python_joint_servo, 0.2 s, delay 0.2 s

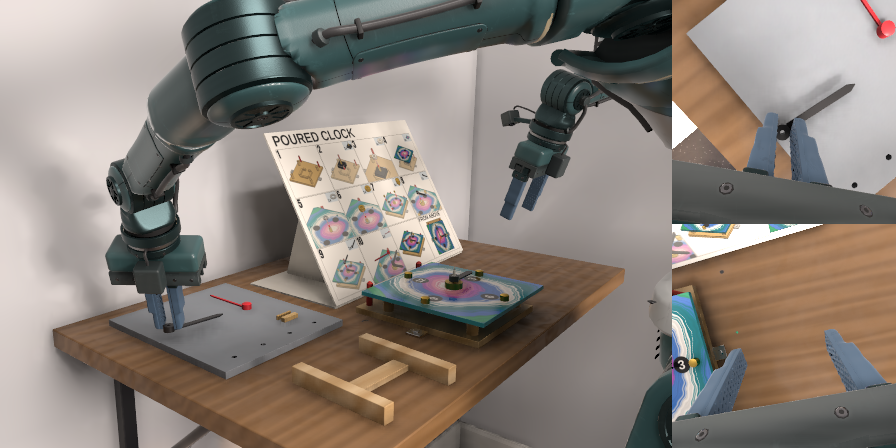R joints 76 65 -101 135 -130 73 74, 366 -229 133, 32 0 -95, 6 -100 2, 76. L joints 69 52 -96 66 -79 48 -40, 559 355 41, 23 -25 -94, -74 -67 0, 14. Torso joints 484. Base. Camera -147 773 354, 67 -71 -23, -72 -69 0
right.servo_j([1.324, 1.136, -1.756, 2.352, -2.268, 1.275, 1.290])
right.gripper.move(0.076)
left.servo_j([1.211, 0.907, -1.668, 1.156, -1.382, 0.845, -0.701])
left.gripper.move(0.014)
torso.move(0.484)
base.move(0.000, 0.000, 0.000)

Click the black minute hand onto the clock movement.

right.servo_j([1.325, 1.136, -1.755, 2.352, -2.266, 1.275, 1.288])
left.servo_j([1.342, 1.004, -1.758, 1.573, -1.717, 0.841, 0.026])
left.gripper.move(0.000)
